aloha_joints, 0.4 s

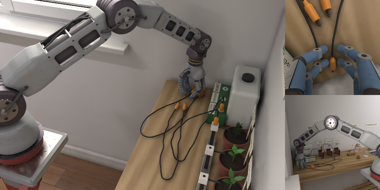R joints 41 60 65 0 55 -107, 805 -474 16, -1 0 -100, 42 91 0, 20, tips 18 -18 147, 18 18 147, -18 18 147, -18 -16 146. Torso joints 434. Base. Camera -199 -598 809, 73 25 -63, 33 -95 0
[0.724, 1.045, 1.141, -0.006, 0.968, -1.860, 0.15, 0.018, -0.018, 0.147, 0.018, 0.018, 0.147, -0.018, 0.018, 0.147, -0.018, -0.016, 0.146, 0.434, 0.000, 0.000, 0.000]

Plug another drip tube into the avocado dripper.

[0.724, 1.057, 1.138, -0.006, 0.960, -1.860, 0.06, 0.018, -0.011, 0.147, 0.018, 0.010, 0.147, -0.018, 0.012, 0.147, -0.018, -0.011, 0.147, 0.434, 0.000, 0.000, 0.000]
